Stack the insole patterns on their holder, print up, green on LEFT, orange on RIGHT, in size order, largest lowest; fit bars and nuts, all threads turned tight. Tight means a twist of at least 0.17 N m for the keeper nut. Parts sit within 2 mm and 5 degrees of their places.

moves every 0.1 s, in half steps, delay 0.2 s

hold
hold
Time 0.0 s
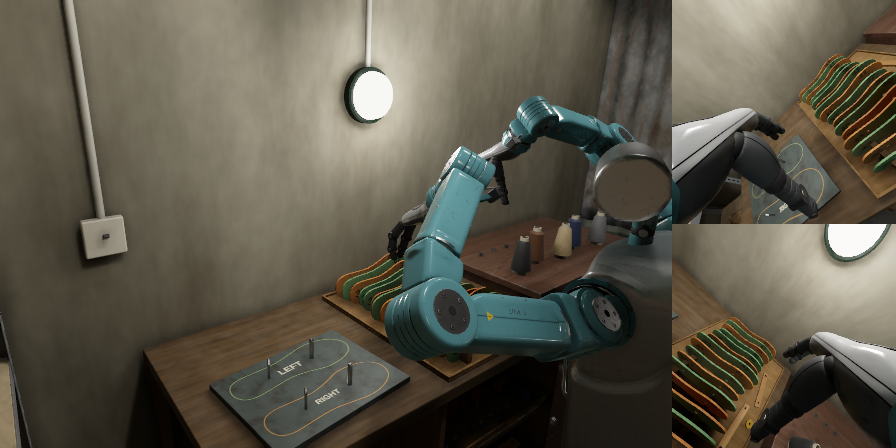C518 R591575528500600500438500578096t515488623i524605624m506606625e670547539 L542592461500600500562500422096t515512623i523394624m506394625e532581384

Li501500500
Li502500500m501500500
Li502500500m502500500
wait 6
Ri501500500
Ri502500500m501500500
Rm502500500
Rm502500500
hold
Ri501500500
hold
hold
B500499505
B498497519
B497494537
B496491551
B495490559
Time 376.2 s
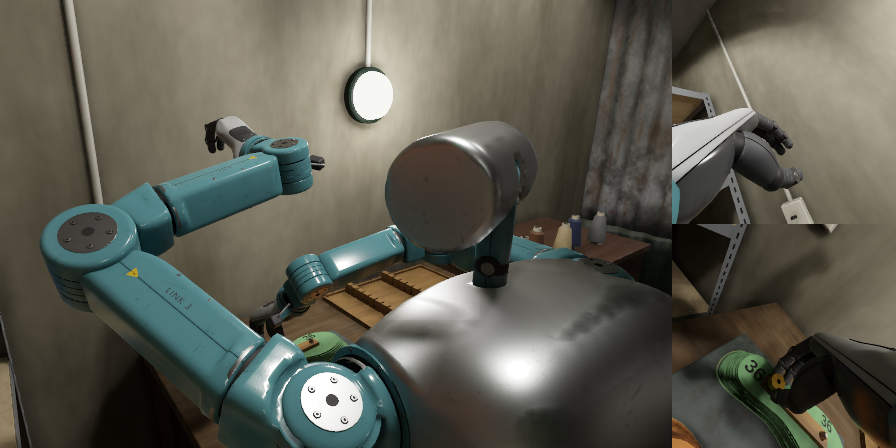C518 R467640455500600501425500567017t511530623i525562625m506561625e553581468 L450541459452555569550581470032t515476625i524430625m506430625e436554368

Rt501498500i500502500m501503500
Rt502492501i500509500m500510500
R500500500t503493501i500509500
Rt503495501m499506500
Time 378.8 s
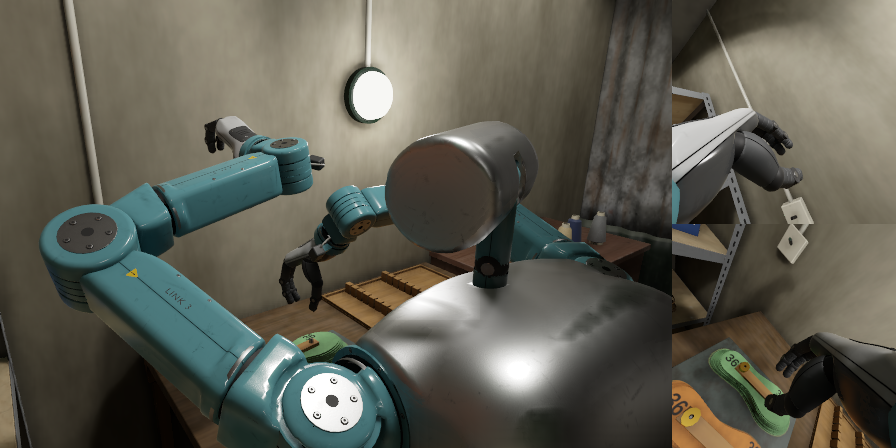C518 R486608453500600500425500567037t515520624i524573625m507573626e569562474 L450541459452555569550581470032t515476625i524430625m506430625e435554368

hold
hold
hold
hold
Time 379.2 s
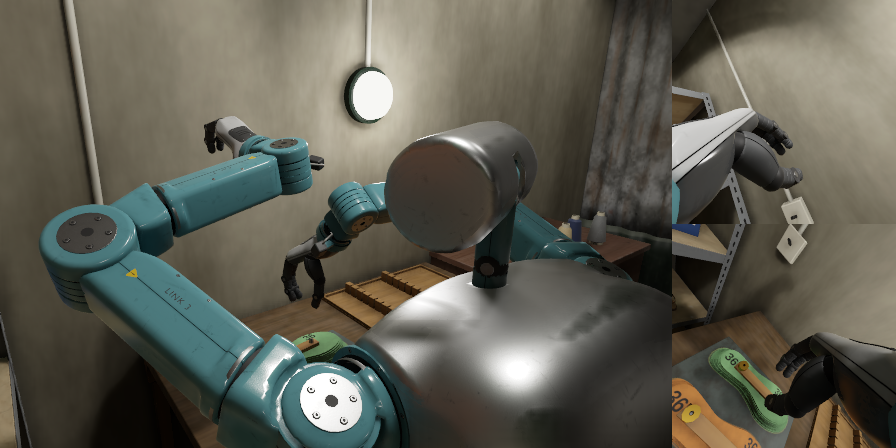C518 R487607453500600500425500567037t515520624i524573625m507573626e569562474 L450541459452555569550581470032t515476625i524430625m506430625e436554368

hold
hold
hold
hold
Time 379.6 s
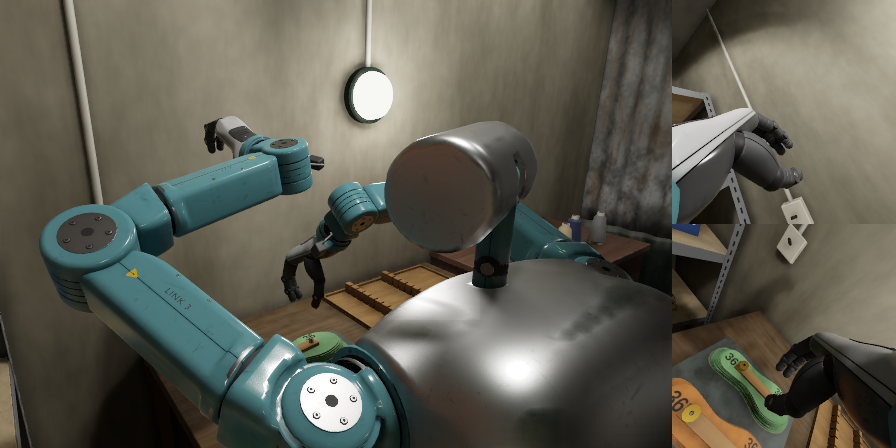C518 R486608453500600500425500567037t515520624i524573625m507573626e569562474 L450541459452555569550581470032t515476625i524430625m506430625e436554368

done
